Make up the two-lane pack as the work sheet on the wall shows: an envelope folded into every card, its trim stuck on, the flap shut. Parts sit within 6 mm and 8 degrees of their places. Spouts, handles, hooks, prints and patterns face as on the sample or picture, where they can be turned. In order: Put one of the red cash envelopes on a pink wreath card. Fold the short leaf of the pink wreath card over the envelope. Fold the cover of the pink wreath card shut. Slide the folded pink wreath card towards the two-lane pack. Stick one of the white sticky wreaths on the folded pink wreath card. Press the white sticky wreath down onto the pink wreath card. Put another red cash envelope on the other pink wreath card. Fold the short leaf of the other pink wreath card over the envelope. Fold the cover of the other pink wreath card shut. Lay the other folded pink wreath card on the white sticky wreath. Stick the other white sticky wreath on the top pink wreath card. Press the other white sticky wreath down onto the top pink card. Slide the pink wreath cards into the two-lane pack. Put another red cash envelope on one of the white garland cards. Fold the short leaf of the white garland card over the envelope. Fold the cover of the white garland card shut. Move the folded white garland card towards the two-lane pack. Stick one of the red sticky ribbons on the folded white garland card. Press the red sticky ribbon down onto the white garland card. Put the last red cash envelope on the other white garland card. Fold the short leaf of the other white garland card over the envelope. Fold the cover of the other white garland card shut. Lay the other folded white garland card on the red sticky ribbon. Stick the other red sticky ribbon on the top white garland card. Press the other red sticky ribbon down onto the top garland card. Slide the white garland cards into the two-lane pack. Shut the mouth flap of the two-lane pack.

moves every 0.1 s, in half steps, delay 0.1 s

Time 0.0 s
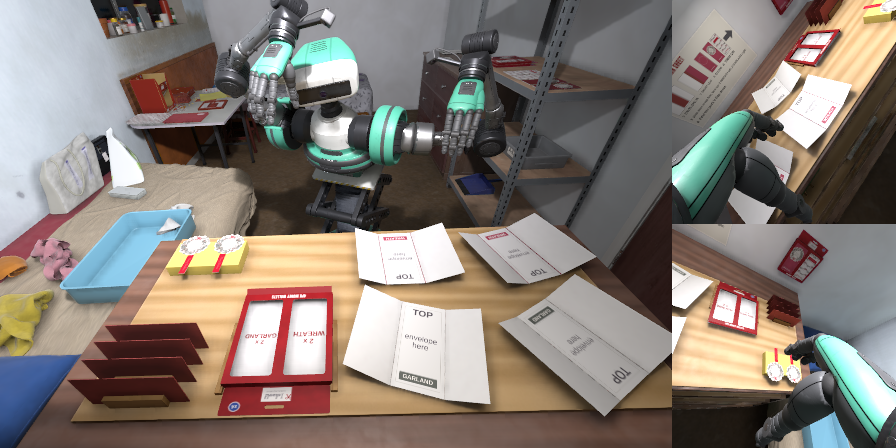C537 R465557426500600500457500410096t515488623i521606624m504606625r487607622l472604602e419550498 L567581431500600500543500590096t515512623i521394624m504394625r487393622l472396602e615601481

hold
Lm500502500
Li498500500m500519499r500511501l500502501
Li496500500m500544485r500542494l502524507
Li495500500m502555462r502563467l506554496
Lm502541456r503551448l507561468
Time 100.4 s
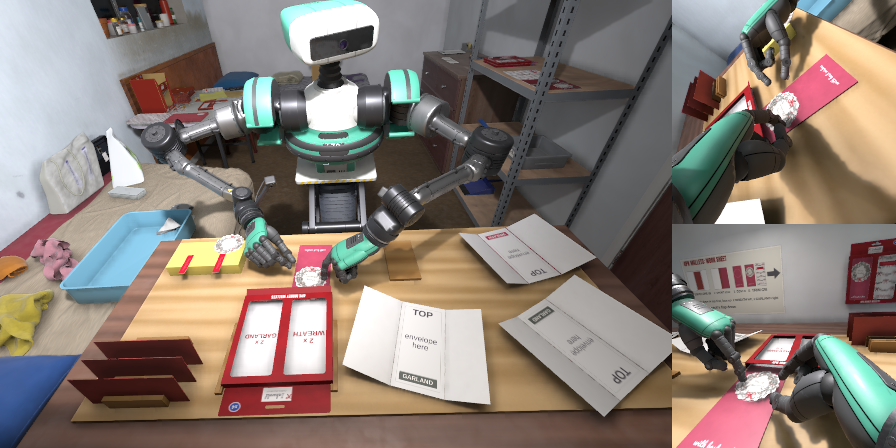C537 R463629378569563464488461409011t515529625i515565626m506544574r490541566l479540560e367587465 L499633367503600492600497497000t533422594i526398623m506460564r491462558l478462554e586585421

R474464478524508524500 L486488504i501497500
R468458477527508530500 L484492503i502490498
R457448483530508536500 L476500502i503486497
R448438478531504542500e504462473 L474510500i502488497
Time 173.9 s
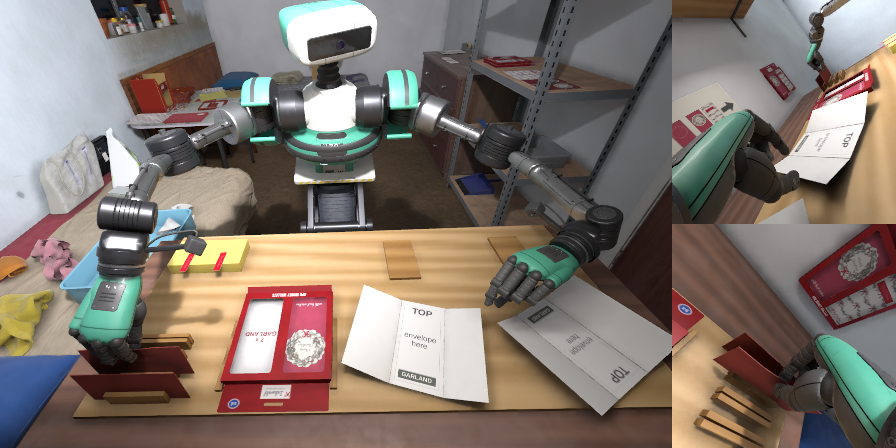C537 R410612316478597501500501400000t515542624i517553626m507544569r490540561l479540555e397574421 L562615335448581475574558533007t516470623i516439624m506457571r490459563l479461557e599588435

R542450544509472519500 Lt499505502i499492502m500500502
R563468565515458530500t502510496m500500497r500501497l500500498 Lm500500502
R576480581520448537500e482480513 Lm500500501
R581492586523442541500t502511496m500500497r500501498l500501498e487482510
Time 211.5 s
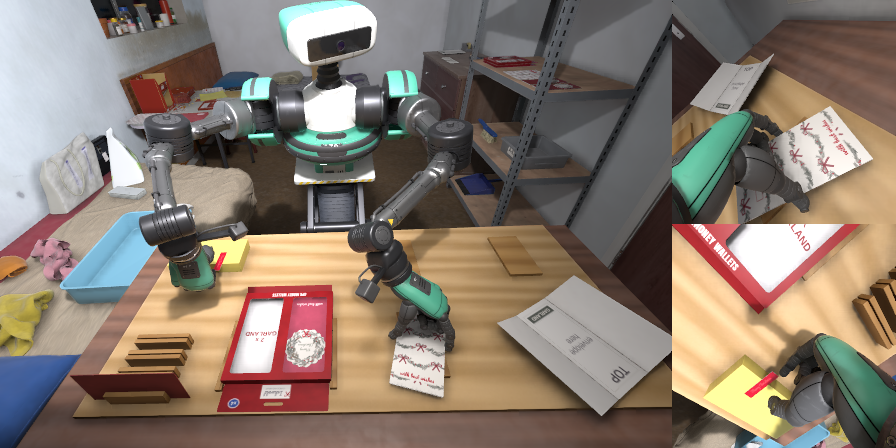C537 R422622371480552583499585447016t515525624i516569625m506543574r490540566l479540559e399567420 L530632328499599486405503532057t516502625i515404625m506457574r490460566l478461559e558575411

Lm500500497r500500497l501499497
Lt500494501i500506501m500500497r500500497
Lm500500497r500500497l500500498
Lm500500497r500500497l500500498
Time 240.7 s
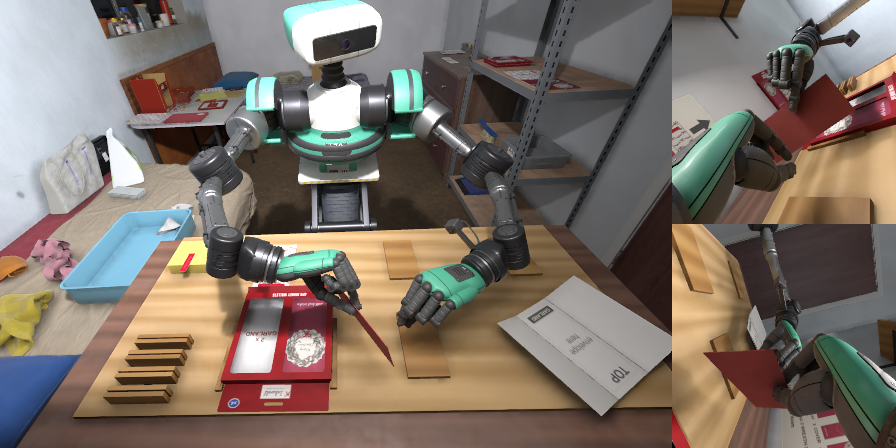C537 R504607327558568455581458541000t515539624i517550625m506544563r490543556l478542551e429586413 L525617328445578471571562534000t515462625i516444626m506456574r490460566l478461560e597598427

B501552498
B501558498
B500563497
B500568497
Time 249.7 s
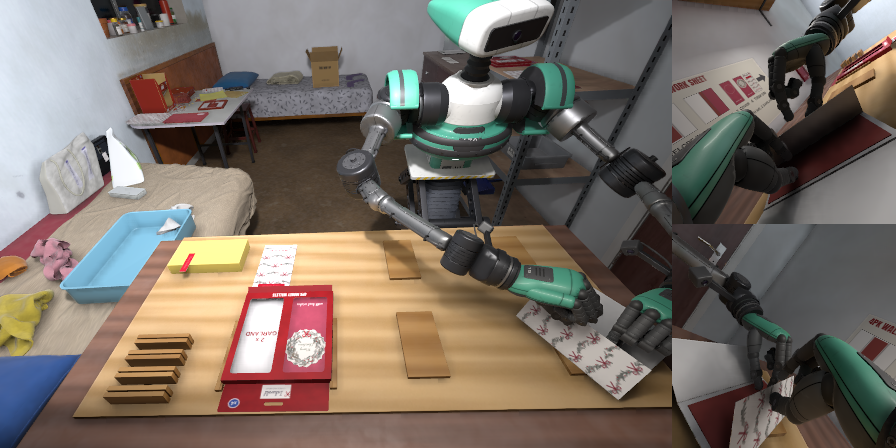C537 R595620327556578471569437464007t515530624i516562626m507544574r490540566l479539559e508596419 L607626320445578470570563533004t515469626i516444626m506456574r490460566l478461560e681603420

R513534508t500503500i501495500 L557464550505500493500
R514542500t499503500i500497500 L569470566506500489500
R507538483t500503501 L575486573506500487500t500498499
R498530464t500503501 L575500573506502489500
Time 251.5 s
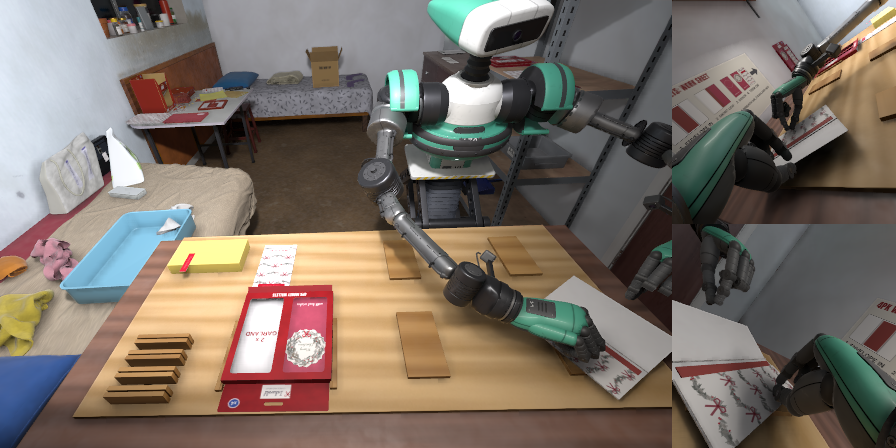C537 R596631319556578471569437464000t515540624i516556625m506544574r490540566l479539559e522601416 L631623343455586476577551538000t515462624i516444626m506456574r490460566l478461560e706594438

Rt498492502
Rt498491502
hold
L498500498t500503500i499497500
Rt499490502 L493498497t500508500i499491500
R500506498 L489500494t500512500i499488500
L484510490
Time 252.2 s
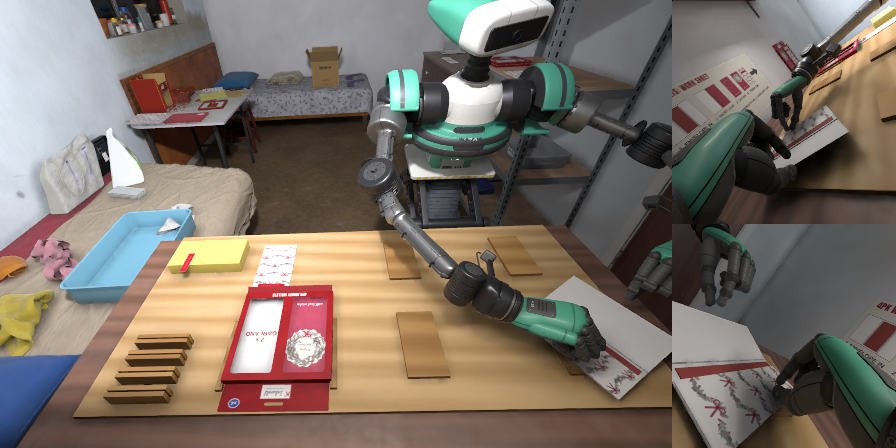C537 R596631319556578471569437464000t515539624i516556625m506544574r490540566l479539559e522601416 L630623342455586476577551538007t515469624i515437625m506456574r490460566l478461560e705594438

Rt498490503 L480522489
Rt498490503 L478532487
R498508500t498489503 L476532488
L480526487
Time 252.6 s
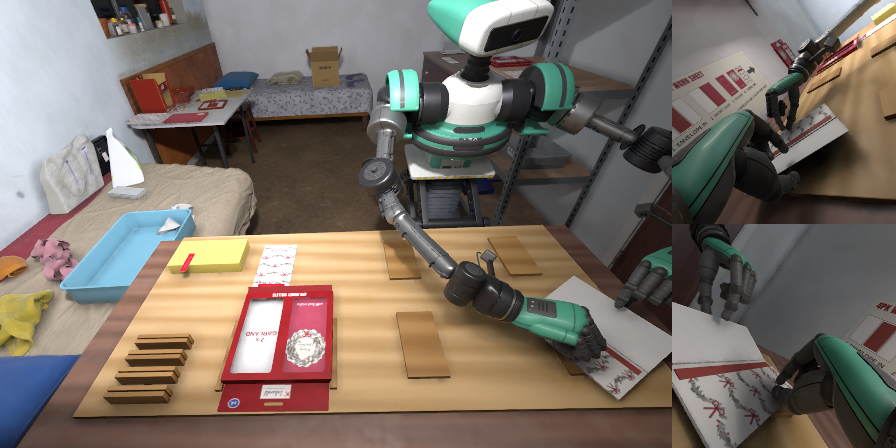C537 R596631319556578471569437464000t515539624i516556625m506544574r490540566l479539559e522600416 L626628340455586476577551538015t515475624i515432625m506456574r490460566l478461560e702597435

L482512489
Rt498488502 L485490492
L485470494498500502500
L479450495497500505500
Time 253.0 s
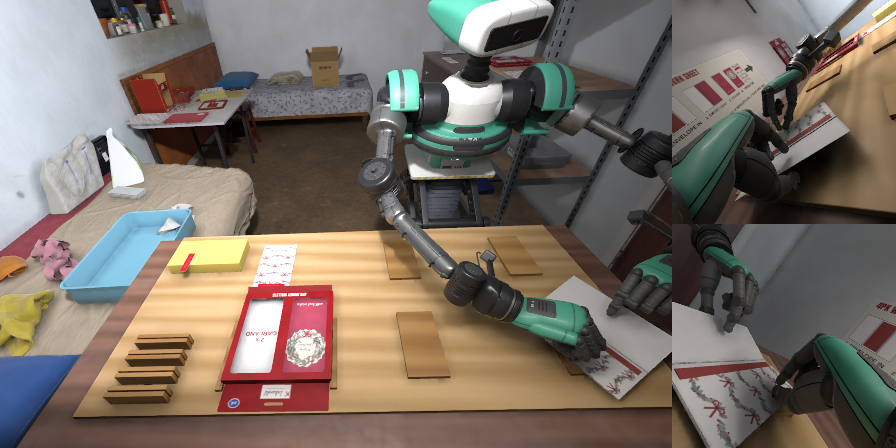C537 R596631319556578471569437464000t515539624i516556625m506544574r490540566l479539559e522601416 L622627338454586475577552538015t515475624i515432625m506456574r490460566l478461560e700597433

Rt498487502 L469440497497500507500e498482488
L453438495495500509500e494482485
Rt498487502 L442446495494500511500e485490480
L432460491494500513500e476502476
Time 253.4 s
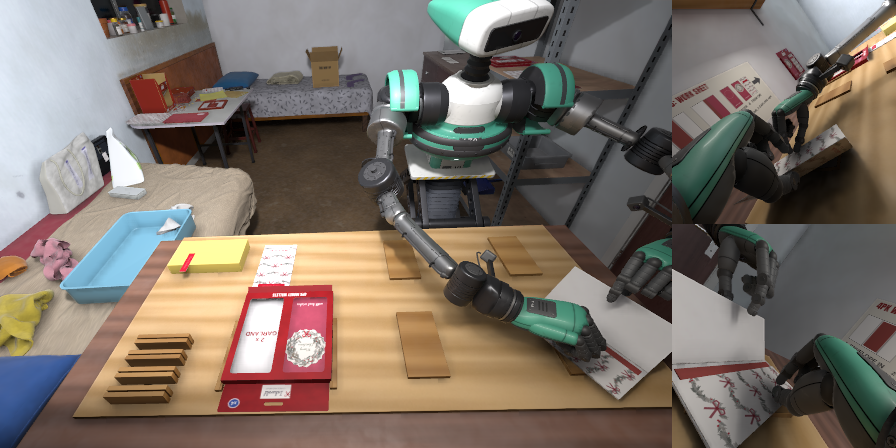C537 R596631319556578471569437464000t515539624i516556625m506544574r490540566l479539559e522601416 L614616338450582473574557536016t515475624i515432625m506456574r490460566l478461560e698595430

L427470487496500511500e467506471
L426490480497500509500e458510468
Rt498487503 L433500474497500507500e454508469
L448510478
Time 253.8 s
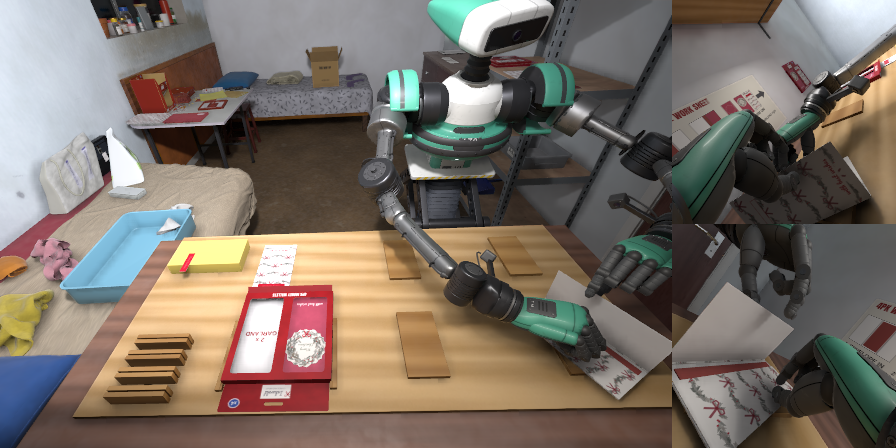C537 R596631319556578471569437464000t515538624i516556625m506544574r490540566l479539559e522600416 L599612334445578471570562534016t515475624i515432625m506456574r490460566l478461560e691596424

Rt498487503 L467508483
L484506490
L495502497
hold
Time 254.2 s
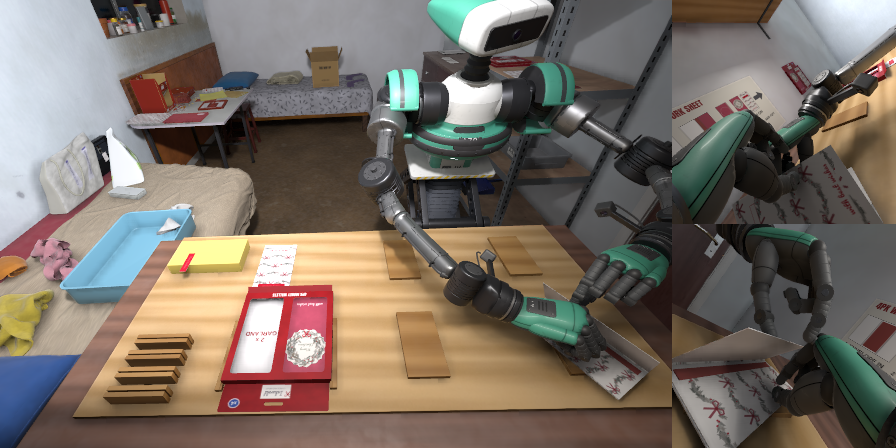C537 R596631319556578471569437464000t515538624i516556625m506544574r490540566l479539559e522600416 L595613332444578471570563534015t515475624i515432625m506456574r490460566l478461560e687597422

hold
Rt499488502
hold
hold
L500502498
hold
hold
Rt499489503
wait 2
R500500500 L502500498
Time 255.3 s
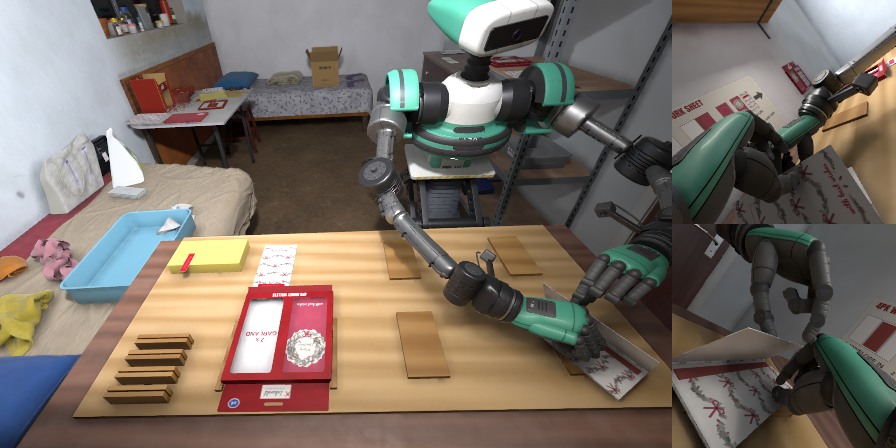C537 R596631319556578471569437464000t515539625i516556625m506544574r490540566l479539559e522600416 L595613332444578471570563534015t515475624i515432625m506456574r490460566l478461560e687597422

R498492498 Li499499500
R489486494500500502500 L497502496
R474480492503500504500t499492501 L493506497
R448468492506500509500t499496500e471466495 L485518492
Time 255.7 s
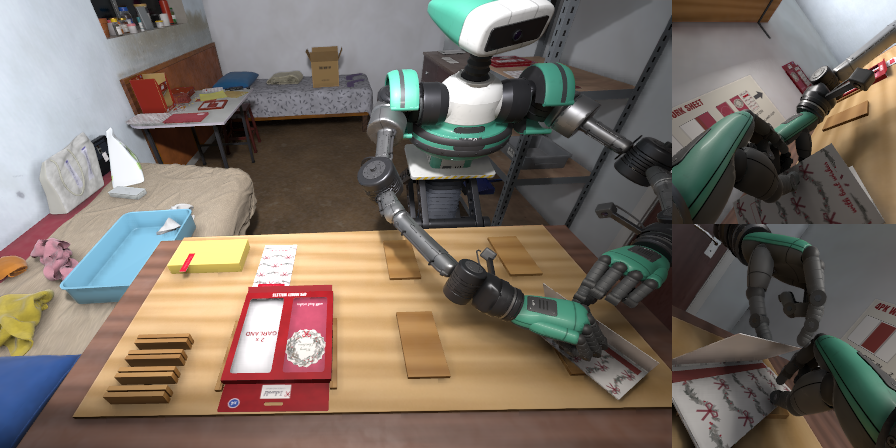C537 R594628318555579471570438464006t514529627i516556625m506544574r490540566l479539559e521599416 L595614331444578471570563534016t515475624i515432625m506456574r490460566l478461560e686597421

R425458498508500515500t501504499e453452497 L478530489
R410456506512500524500t501509498 L476546492
R413462516515500528500 L485552492
R432474519514500524500 L498552498
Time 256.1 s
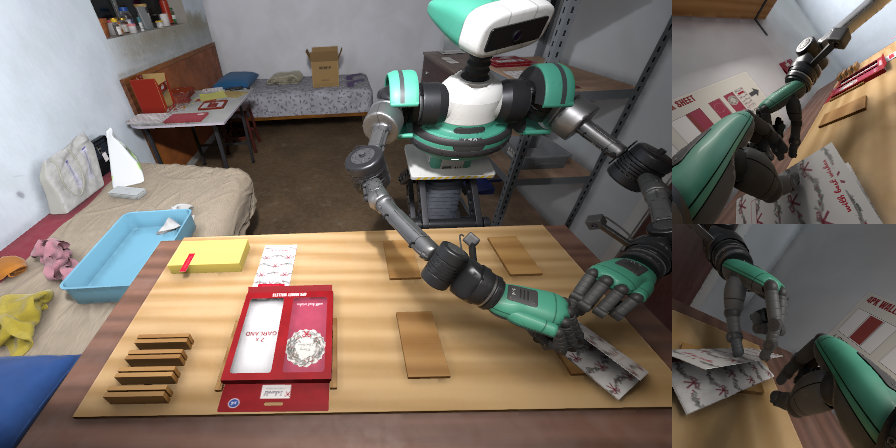C537 R577621319543587477578452459000t515535625i516556625m506544574r490540566l479539559e511588416 L591622329444578471570563534016t515475624i515432625m506456574r490460566l478461560e682601420

R454484514511500516500t500502499 L506542499
R477492508506500509500 L508528501
Rt500501500 L502516502
hold
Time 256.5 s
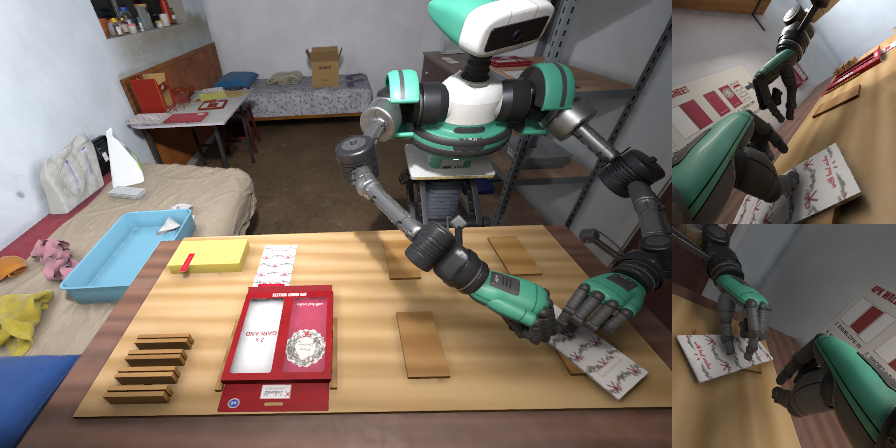C537 R571619321536592481581460457000t515537624i516556625m506544574r490540566l479539559e507585417 L592627329444578471570563534014t515473624i515432625m506456574r490460566l478461560e680605421

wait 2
Lt500503501
L500504500t500504501
hold
R500502498 Lt500505501
Lt500506501
hold
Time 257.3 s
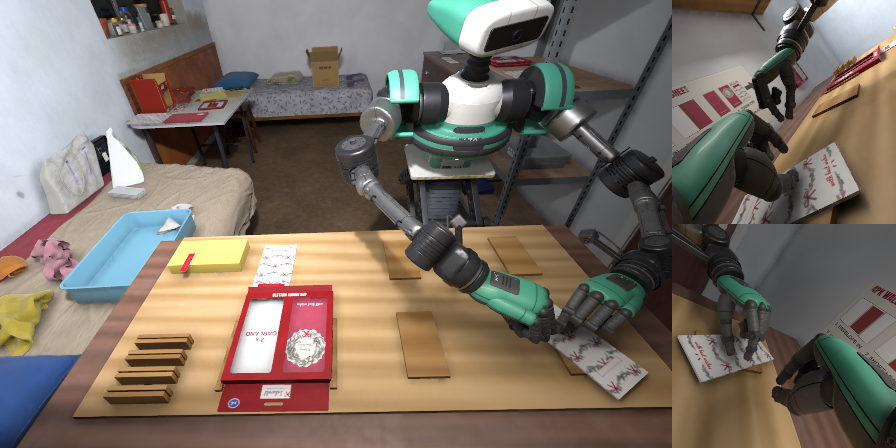C537 R571619321536592481581460457000t515538624i516556625m506544574r490540566l479539559e508585416 L591627329444578470570563534013t515472624i515432625m506456574r490460566l478461560e680605421

Lt500507501
hold
R500498500500500502500t500497500i500503500 L498502500t500510501i500498500
R494496503503504508500t500491500i499509500 L496488499t500517501i500492500
R485492508508510515500t500488500i499512500 L491472495t500525500i500487500
R464490516514522526500 L487460494t501530498i500483500e498472486
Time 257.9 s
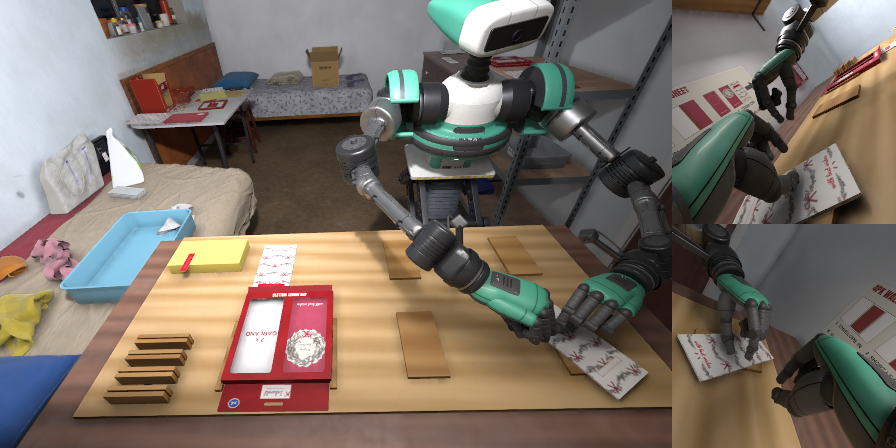C537 R570619321532593482581463455005t515533624i516561625m506544574r490540566l479539559e506583417 L591626329444578471570563534024t515480625i515427625m506456574r490460566l478461560e680604420

R445488525520530535500 L483454493500500498500t501530496i500483500e495466483
R423488537525534541500e459424521 L484450490502502489500t500514499i500482500e492452477
R408492545529534542500e463428524 L488454490505502479500t499505501i500484499e489438471
R395494549528532538500e465444524 L500470488508504462500t499500501i500487498
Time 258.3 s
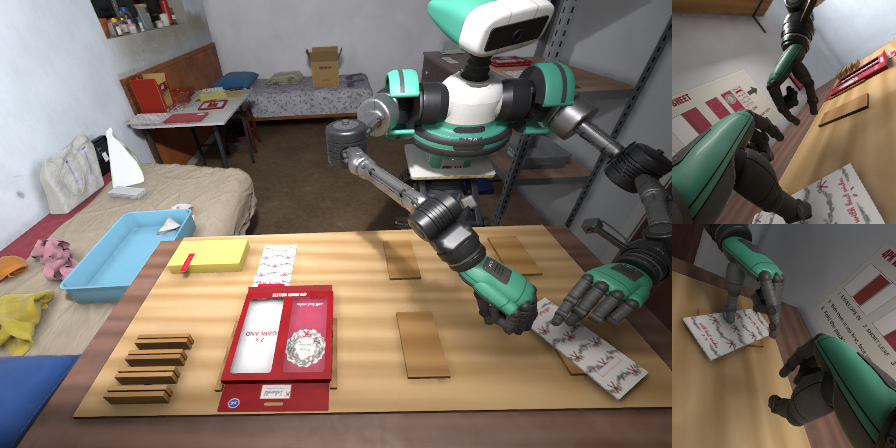C537 R560617326510599490578486439015t515526624i515568625m506544574r490540566l479539559e500573419 L588619328446579471572561534064t516511622i515407626m506456574r490460566l478461560e679598418

R389494550530530534500e468454529 L515490490512504447500t500501500
R385494553529528532500 L533510493514504437500
R385492555531528529500 L542520497514504437500
R386494557533528527500 L538530500511504445500
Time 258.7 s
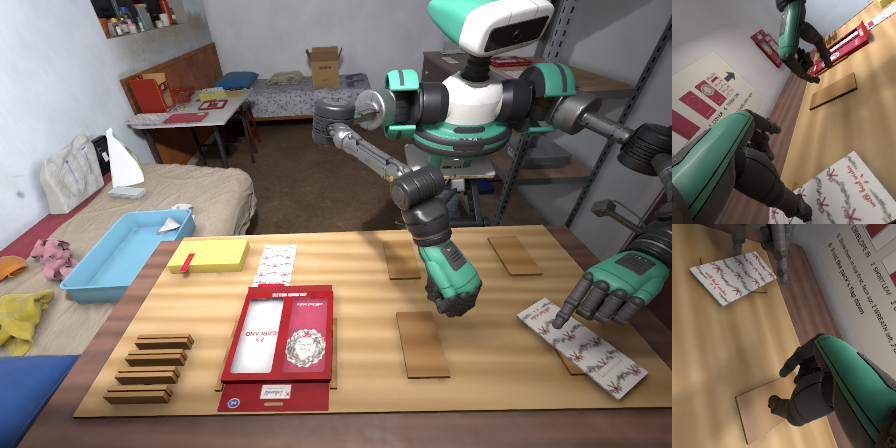C537 R534616338484598512560520423015t515526624i515568625m506544574r490540566l479539559e492562427 L594617326480596480590526536071t515512623i515396624m506456574r490460566l478461560e673580411

R385494555534528525500 L528530499507504458500
R383494555534526525500e488484514 L514528500504502475500
R381496556536526523500e492488511 L506520501502500489500
R383494555538528522500e500490502
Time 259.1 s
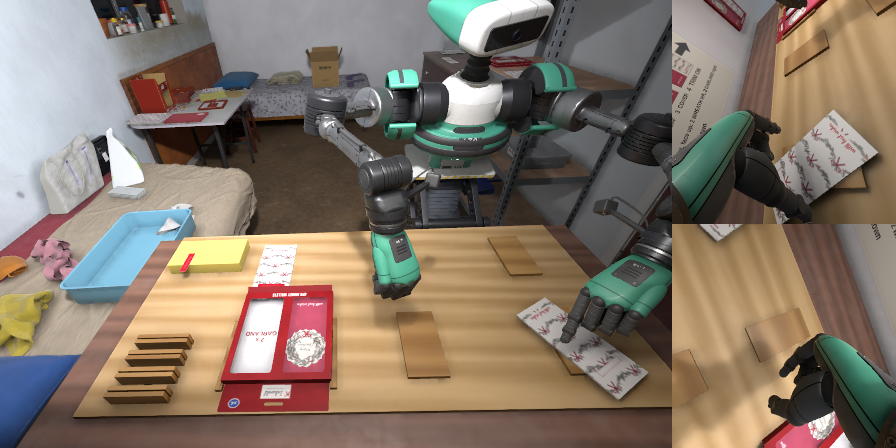C537 R510615350472589537539546420015t515526624i515568625m506544574r490540566l479539559e488559430 L600623325504599485594502535071t515512623i515396624m506456574r490460566l478461560e668577409

R385496555542532522500
R389500554548534521500
R395506551552534518500
R415510540545530515500
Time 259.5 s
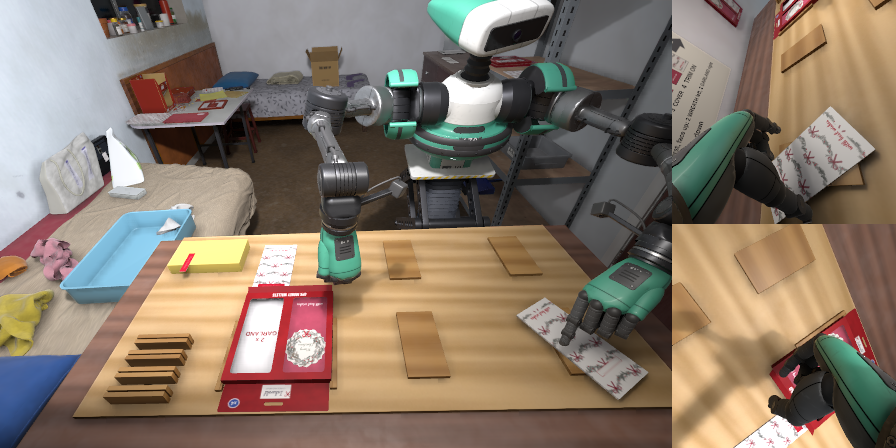C537 R487614362473569567514572432015t515526624i515568625m506544574r490540566l479539559e492561427 L600623326504599485594501535071t515512623i515396624m506456574r490460566l478461560e668577409

R438516530534522511500
R465518520521512507500
R485516510
R497510505
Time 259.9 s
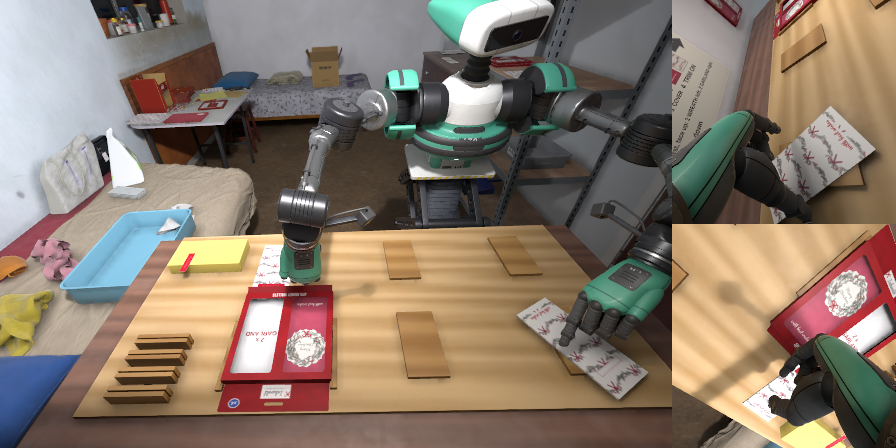C537 R476616368480552583499585447015t515526624i515568625m506544574r490540566l479539559e499566421 L600624325504599485594501535071t515512623i515396624m506456574r490460566l478461560e668577409

R500504500500500500500
hold
R502500500
hold
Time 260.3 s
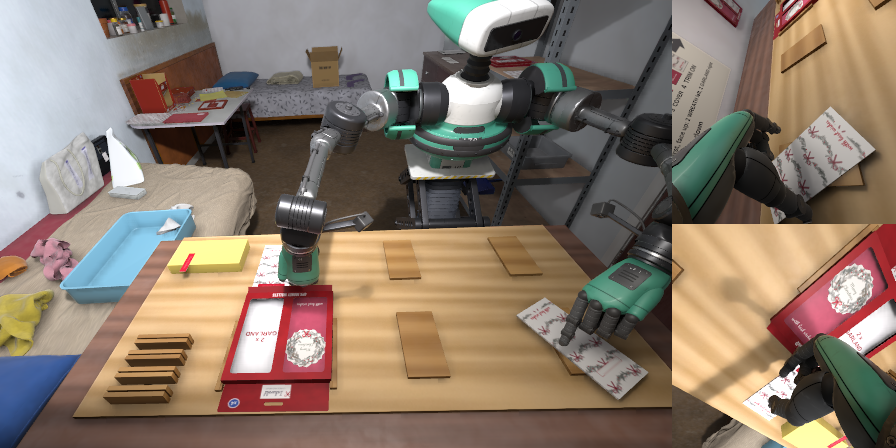C537 R475617368480552583499585447015t515526624i515568625m506544574r490540566l479539559e499566421 L600624326504599485594501535071t515512623i515396624m506456574r490460566l478461560e668577409

hold
hold
hold
L500498502
hold
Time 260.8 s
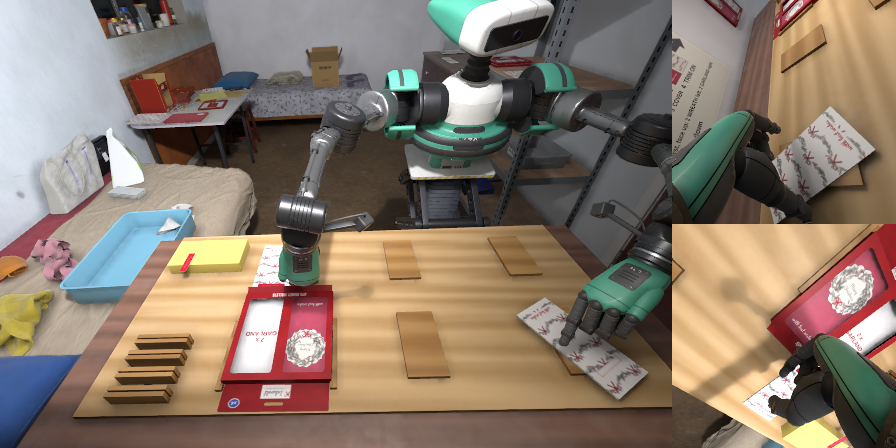C537 R475617368480552583499585447015t515526624i515568625m506544574r490540566l479539559e498566421 L600624326504599485594501535071t515512623i515396624m506456574r490460566l478461560e668577409

L500498502
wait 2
L498512500
L498526500
L496538499
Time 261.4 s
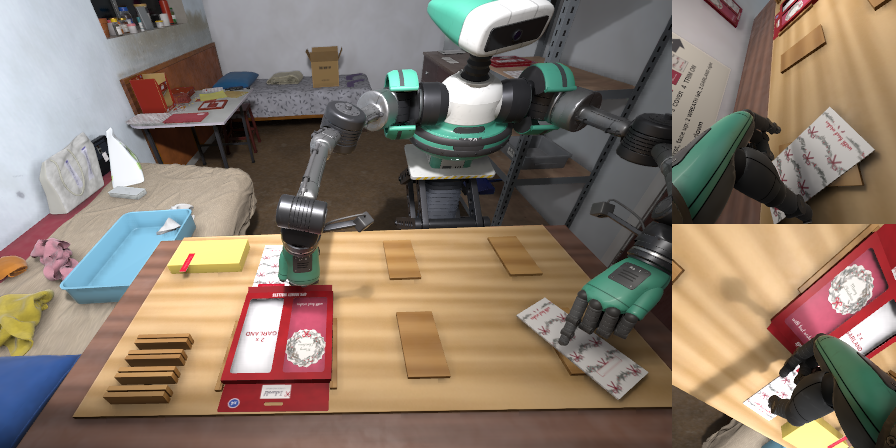C537 R475617368480552583499585447015t515526624i515568625m506544574r490540566l479539559e498566421 L600625326504599485594501535071t515512623i515396624m506456574r490460566l478461560e668578409

L496538499
L492530499
L491518497
L489504496
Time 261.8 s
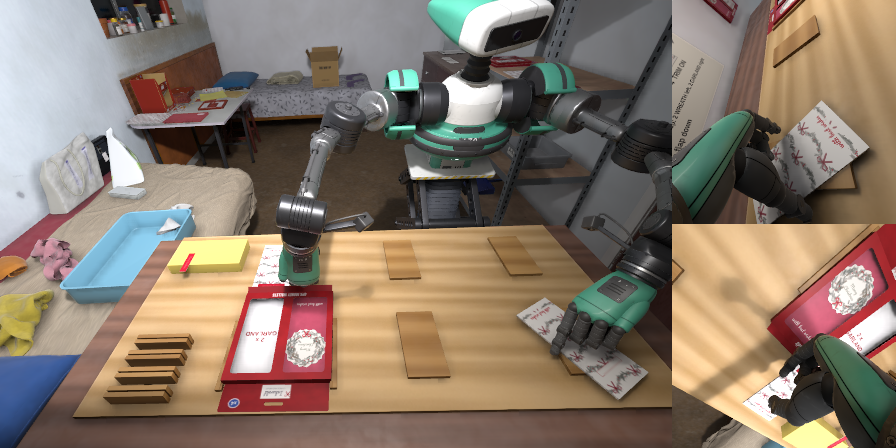C537 R476617368480552583499585447015t515526624i515568625m506544574r490540566l479539559e498566421 L599632325504599485594501535071t515512623i515396624m506456574r490460566l478461560e666581409

L489500496
L496500499
L504500501
L509500505
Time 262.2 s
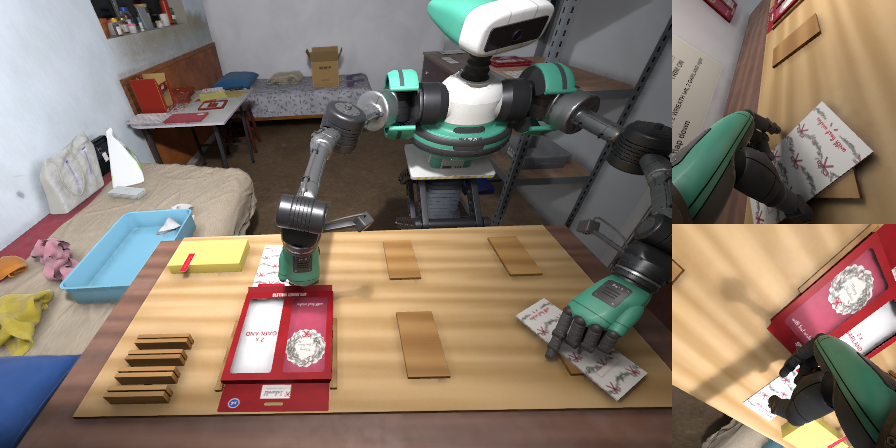C537 R475617368480552583499585447015t515526624i515568625m506544574r490540566l479539559e498566421 L597632325504599485594501535071t515512623i515396624m506456574r490460566l478461560e665581408

L511498504
hold
hold
hold
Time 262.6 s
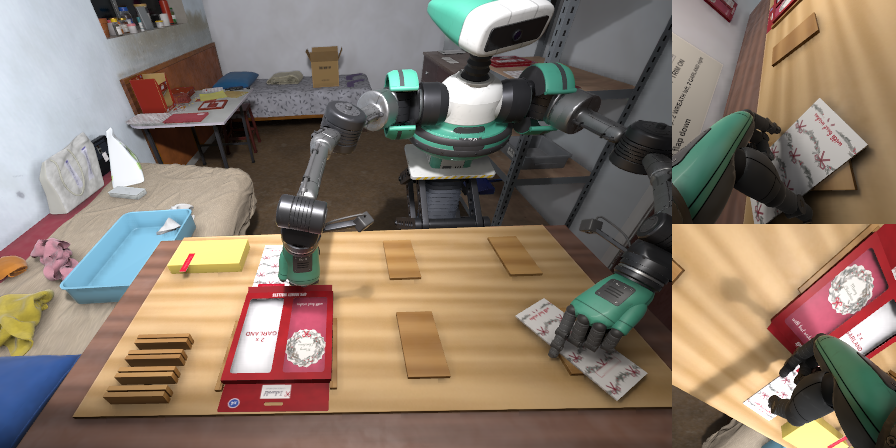C537 R475617368480552583499585447015t515526624i515568625m506544574r490540566l479539559e498566421 L599632325504599485594501535071t515512623i515396624m506456574r490460566l478461560e667581409

L500500502t500495501i500506501
L502500502t500489501i500511501e502492500
L502500502500500498500t500488501i500512501
L502498502t500487500
Lt500498501i501499501
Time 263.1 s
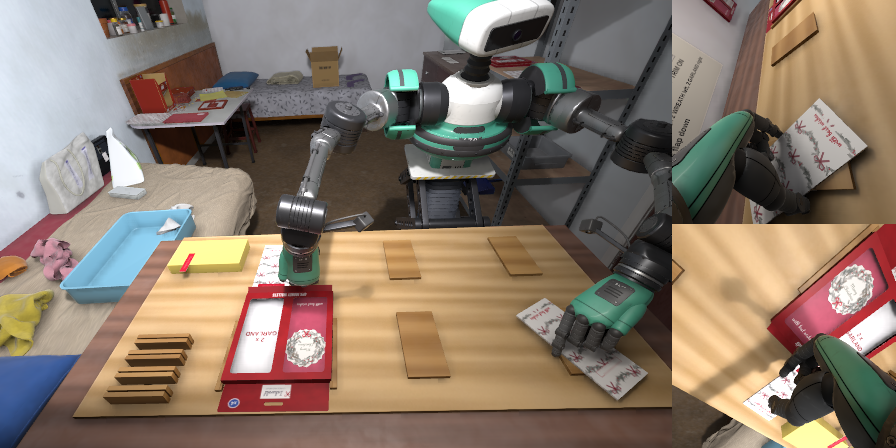C537 R476617368480552583499585447015t515526624i515568625m506544574r490540566l479539559e499566421 L599632325505599485594501535057t515503624i515405625m506456574r490460566l478461560e667580409

Lt500496501i501503501m500500497r500499498l501500498
Li501506501r500500497
Lt500496501i500507501m500500497r500500497l501500497
Lt500495501m500500497r500500497
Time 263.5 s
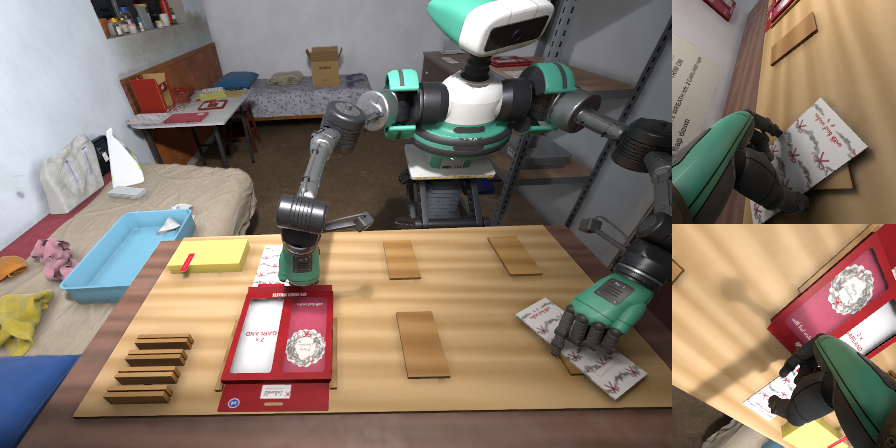C537 R476617368480552583499585447015t515526624i515568625m506544574r490540566l479539559e499566421 L599632326505599485594501535057t515502624i516405626m506456572r490460564l479461558e667580409

Lm500500497r500500497l500500498
Lm500500497l500500498
Lm500500497r500499498
hold
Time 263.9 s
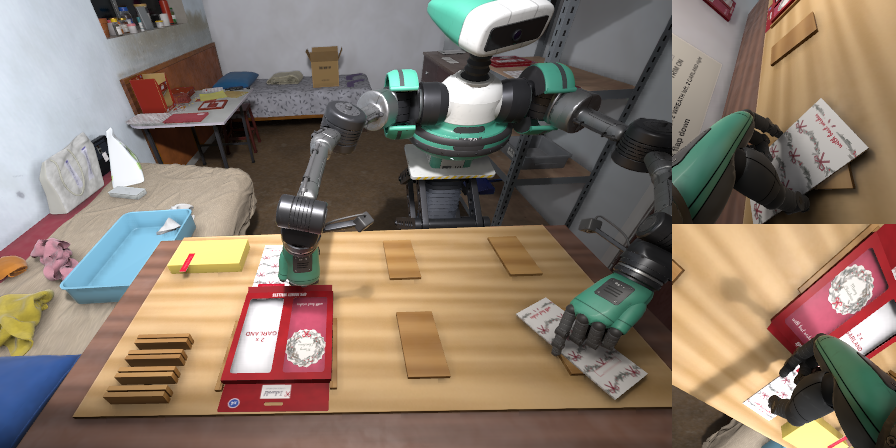C537 R476617368480552583499585447015t515526624i515568625m506544574r490540566l479539559e499566421 L599632326505599485594501535057t515503625i515405626m506456567r490459560l479461555e667580409

L500496500l500499499
L500490500
L496478503
L489468510500504500500
L472458525500508500500r499499499
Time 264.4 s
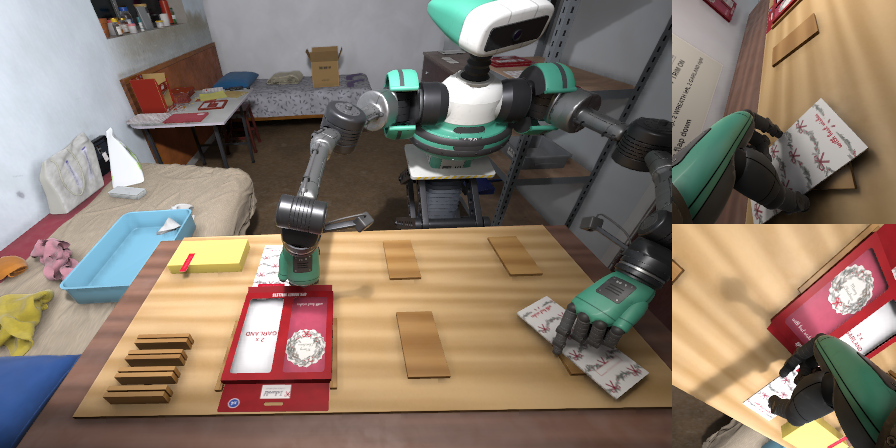C537 R476617368480552583499585447015t515526624i515568625m506544574r490540566l479539559e499566421 L599630326505599485594501535057t515503625i515405626m506456566r490459560l479460554e667578409

L446454545500514500500
L425456565500516500500
L413466577502518500500e491478497
L406478582502518502500e483480495
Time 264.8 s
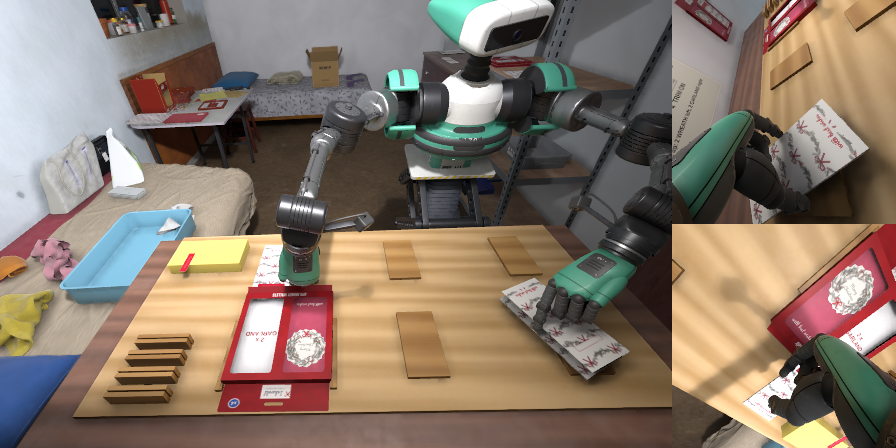C537 R475617368480552583499585447015t515526624i515568625m506544574r490540566l479539559e499566421 L588622336504599484597500526057t515503625i515405626m506456566r490458559l478460554e667575408

L402490585502516502500
L398496585500516502500
L401498587500516500500
L401498587500516500500
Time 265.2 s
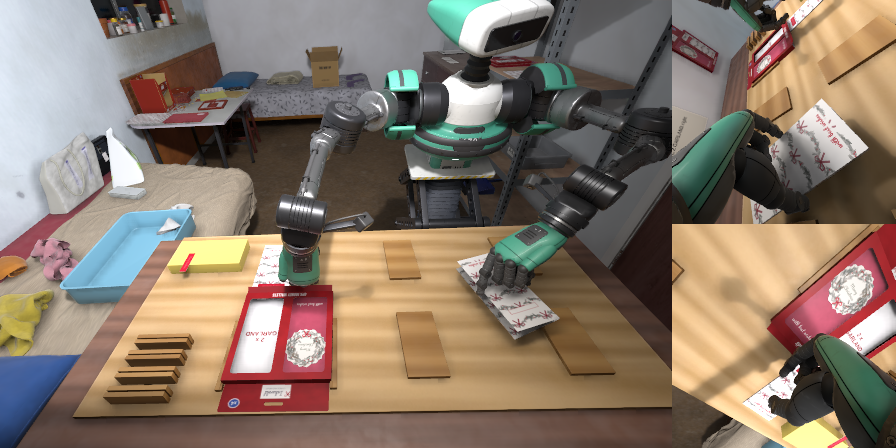C537 R475617368480552583499585447015t515526624i515568625m506544574r490540566l479539559e498566421 L568620352502599485599500515057t515503625i515405626m506456566r490458559l478460554e661573407

L401498587502514500500e446488494
L399500587502516502500e441488495
L400500585500516502500t501494500i499505500
L404504584500518502500
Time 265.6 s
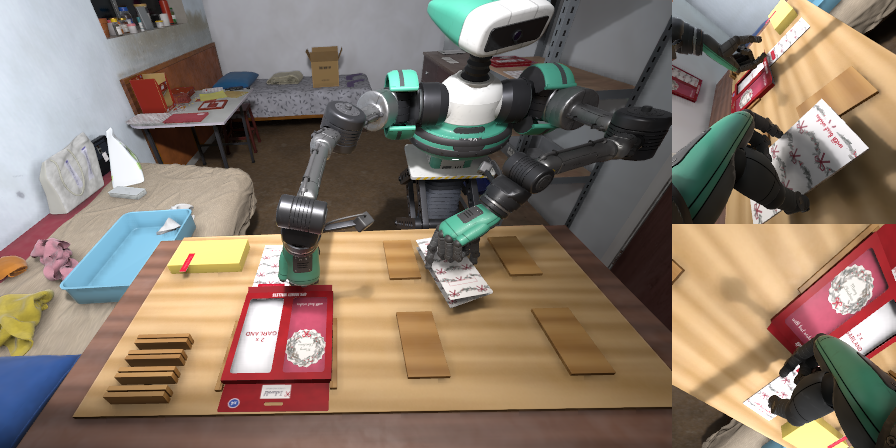C537 R476617368480552583499585447015t515526624i515568625m506544574r490540566l479539559e498566421 L548620369501599485600500504054t515500625i515407627m506456566r490458559l478460554e649571406

L407504580500518500500t499497500i500500499
L425506565500518500500t499501499i500496499m500500508r500502507l500501506
L457502537t499498499i500502499
Li500502500
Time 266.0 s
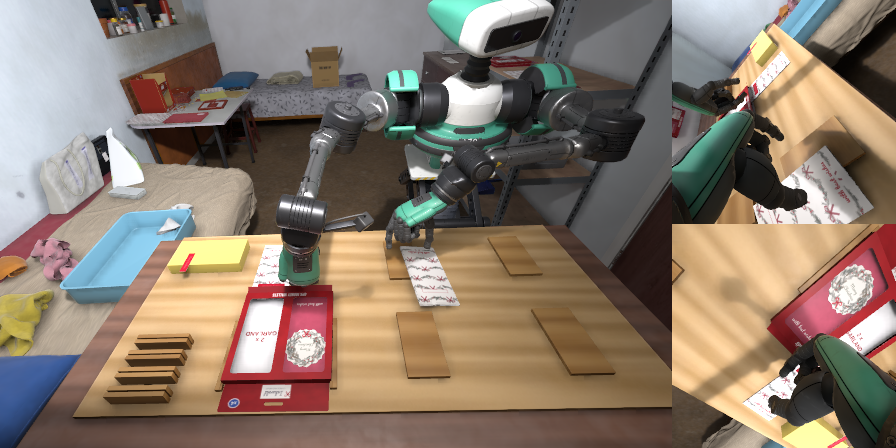C537 R475617368480552583499585447015t515526624i515568625m506544574r490540566l479539559e498566421 L531622383499599485600499492049t515497625i515408626m506457571r490460563l478460557e637572407

Lt500495500i500504500l501500501
L502498500500500500500t500496500i500504500
hold
Lt500499500i500499500
